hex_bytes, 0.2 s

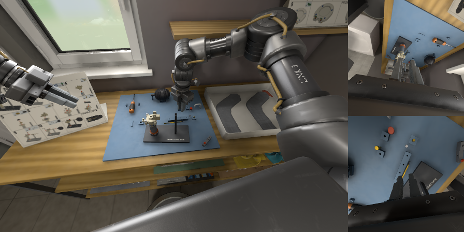R 39 457 444, 0 100 -4, 68 -2 -73, 15. L -349 272 295, 54 83 16, -28 0 96, 18. Base. Head -16 50. Camera 1400, 0 76 65, 100 0 0

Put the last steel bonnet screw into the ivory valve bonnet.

91B8368F281B8239D0DC7800800800800800800D6F800800800800800
